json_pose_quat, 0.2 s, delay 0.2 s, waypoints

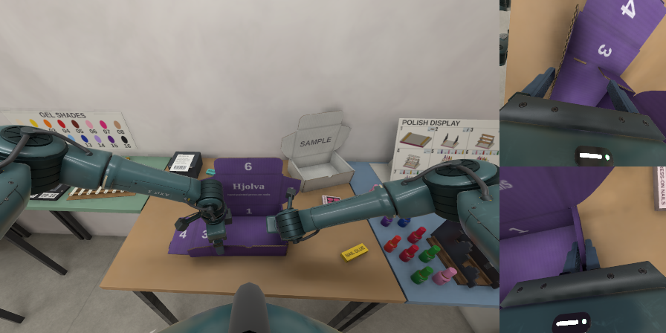R 491 -111 864, 56 -7 -83, 0 -100 8, 12. L 443 96 884, 13 2 -99, 97 22 13, 98. Base. Head 0 40. Camera 112 -1 1433, 77 0 -64, 0 -100 0
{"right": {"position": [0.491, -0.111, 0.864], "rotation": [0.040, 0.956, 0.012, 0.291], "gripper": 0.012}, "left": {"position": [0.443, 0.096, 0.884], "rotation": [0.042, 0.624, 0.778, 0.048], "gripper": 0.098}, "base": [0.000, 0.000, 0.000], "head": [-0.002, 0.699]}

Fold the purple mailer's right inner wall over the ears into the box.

{"right": {"position": [0.493, -0.115, 0.864], "rotation": [0.009, 0.955, -0.007, 0.295], "gripper": 0.007}, "left": {"position": [0.440, 0.097, 0.877], "rotation": [0.031, 0.624, 0.780, 0.038]}, "base": [-0.001, 0.000, 0.000]}
